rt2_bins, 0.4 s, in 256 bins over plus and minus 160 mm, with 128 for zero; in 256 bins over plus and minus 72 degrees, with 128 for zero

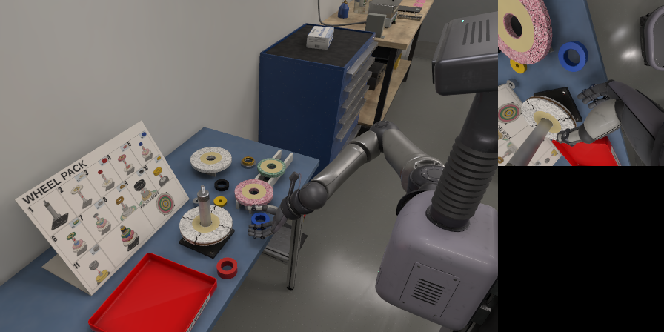R 483 -94 88, 94 32 -12, -11 -4 -99, 63, tips 13 1 105, 18 76 106, 3 78 105, -11 77 102. Base. Camera 140 557 806, 38 -71 -59, -88 -47 0

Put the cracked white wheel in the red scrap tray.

0 142 132 115 128 128 128 157 128 138 128 128 116 128 128 119 128 128 119 128 128 128 128
